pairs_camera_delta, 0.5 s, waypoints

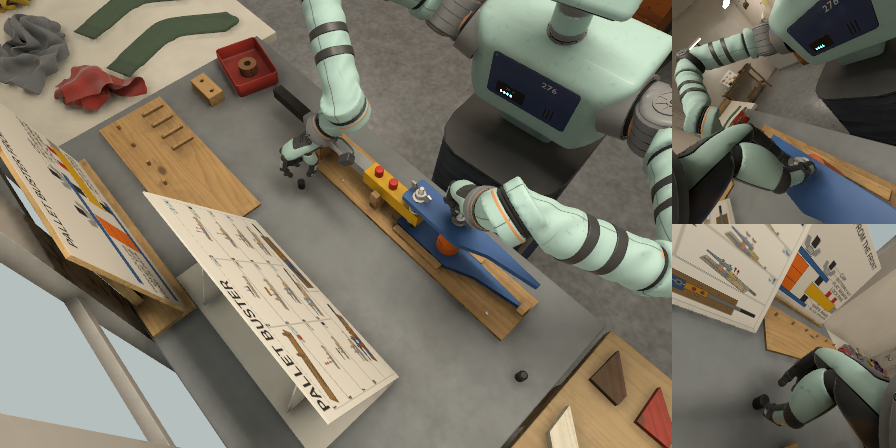R -76 -106 941, 2 49 87, -100 3 1, 16, tips 13 20 104, 13 60 106, 5 36 62. L 211 -12 781, 1 49 87, 34 82 -46, 6, tips 35 -25 102, 13 -49 104, 5 -36 61. Base. Camera 1669, -1 -49 -87

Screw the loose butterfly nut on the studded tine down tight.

R: position x=+0 y=+0 z=+0 rotation rx=-0.1 ry=+0.0 rz=+0.0 thumb thumb_x=+0 thumb_y=+0 thumb_z=+0 index index_x=+0 index_y=+0 index_z=+0 middle middle_x=+0 middle_y=+0 middle_z=+0 | L: position x=+0 y=+0 z=+0 rotation rx=-0.2 ry=-0.1 rz=+0.4 grip=+6 thumb thumb_x=-22 thumb_y=+3 thumb_z=+2 index index_x=+0 index_y=-7 index_z=+1 middle middle_x=+0 middle_y=+0 middle_z=+0 | base forward=+0 left=+0 turn_left=+0.0
